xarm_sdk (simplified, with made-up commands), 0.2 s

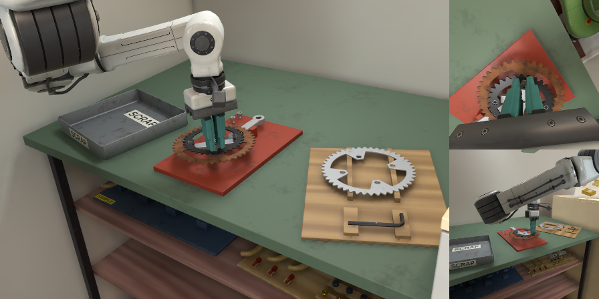R 640 104 78, 0 -1 -100, -98 21 0, 11. Base. Camera 131 -680 575, 49 72 -48, 80 -60 -9
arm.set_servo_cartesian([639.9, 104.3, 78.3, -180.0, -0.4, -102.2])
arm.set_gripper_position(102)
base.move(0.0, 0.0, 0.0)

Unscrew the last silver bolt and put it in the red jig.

arm.set_servo_cartesian([640.1, 104.4, 81.0, -180.0, -0.3, -101.5])
arm.set_gripper_position(3)
